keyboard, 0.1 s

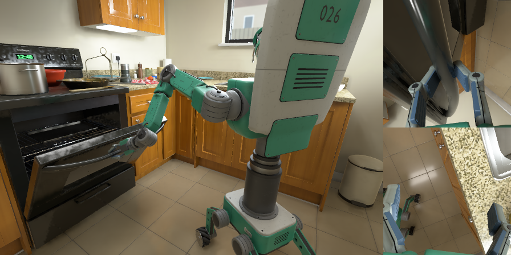R 556 70 1470, -15 94 31, 91 0 43, 116. L -386 445 881, -85 50 15, 45 85 -27, 20. Base. Camera 1105, 1 32 95, 100 -2 0

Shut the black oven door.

L> a16 r16 w10 l1 x10
